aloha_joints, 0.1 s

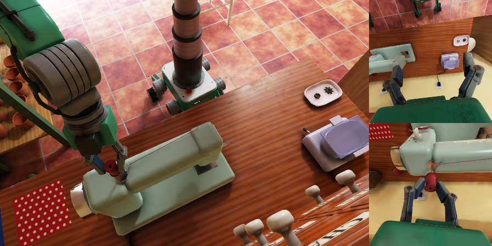R joints 145 44 19 90 -66 -53 43, 589 -506 324, 32 -12 -94, 35 94 0, 25. L joints 150 -8 42 72 -14 -81 43, 474 -9 486, 0 0 -100, 0 100 0, 116. Torso joints 358. Camera 789 -430 789, -40 19 -90, 49 87 -4
[2.626, -0.137, 0.730, 1.259, -0.246, -1.407, 0.747, 1.00, 2.537, 0.765, 0.328, 1.578, -1.145, -0.926, 0.744, 0.22, 0.358]

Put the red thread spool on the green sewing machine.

[2.626, -0.138, 0.730, 1.258, -0.246, -1.408, 0.747, 1.00, 2.529, 0.764, 0.323, 1.583, -1.150, -0.912, 0.751, 0.00, 0.358]
